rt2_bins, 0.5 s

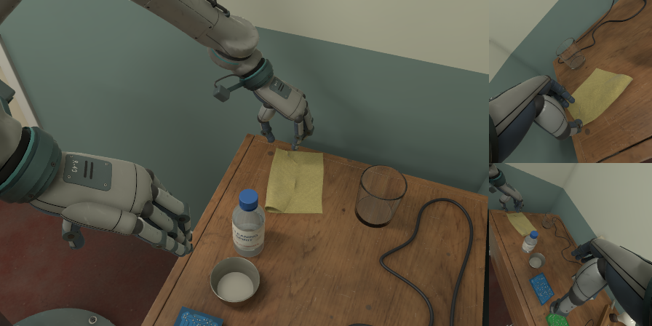R 499 0 291, 0 0 -100, 91 41 0, 93, tips 15 -10 122, 21 103 119, 4 105 123, -13 105 119, -28 101 98. L 591 409 61, 1 0 -100, -100 7 -1, 36, tips 15 -22 122, 21 -73 123, 4 -73 123, -12 -73 120, -28 -75 108. Camera 694 -234 709, -18 64 -74, 96 27 -1

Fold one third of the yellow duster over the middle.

0 128 128 128 128 128 128 0 128 128 128 128 128 128 128 128 128 128 128 128 128 128 128 156 90 132 128 125 67 163 128 127 128 128 128 128 128 129 128 128 129 128 128 129 128
